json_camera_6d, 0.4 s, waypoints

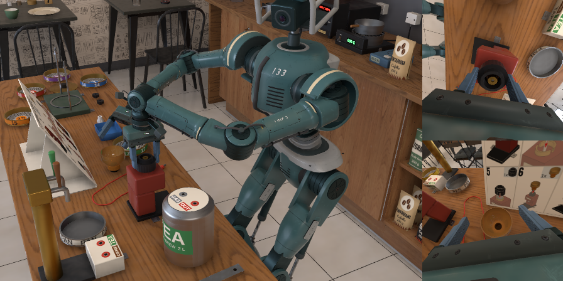R -339 -2 1670, -50 82 -30, -80 -29 53, 110. L -197 62 1443, -1 87 49, -88 23 -42, 59. Base. Camera 934, 1 -87 -49
{"right": {"position": [-0.339, -0.002, 1.670], "rotation": [-0.342, -0.499, -0.796, -0.798, -0.294, 0.526], "gripper": 0.110}, "left": {"position": [-0.197, 0.062, 1.443], "rotation": [0.476, 0.434, -0.765, -0.880, 0.226, -0.419], "gripper": 0.059}, "base": [0.000, 0.000, 0.000]}

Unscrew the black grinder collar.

{"right": {"position": [-0.339, -0.002, 1.670], "rotation": [-0.344, -0.498, -0.796, -0.798, -0.292, 0.527], "gripper": 0.110}, "left": {"position": [-0.198, 0.061, 1.442], "rotation": [0.196, 0.488, -0.850, -0.980, 0.076, -0.182], "gripper": 0.070}, "base": [0.000, 0.000, 0.000]}
